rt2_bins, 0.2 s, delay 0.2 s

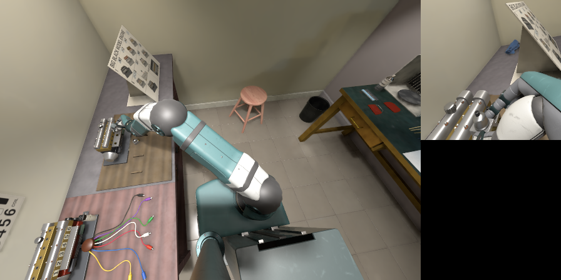R 539 606 1055, -2 83 -55, 100 1 -3, 11, tips 15 28 124, 15 63 126, 6 44 68. Base. Head -9 60. Camera 5 163 1709, 50 -8 -87, -16 -99 0

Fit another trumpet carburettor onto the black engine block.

0 126 132 121 128 129 129 255 128 128 128 128 128 128 128 128 128 128 128 128 128 128
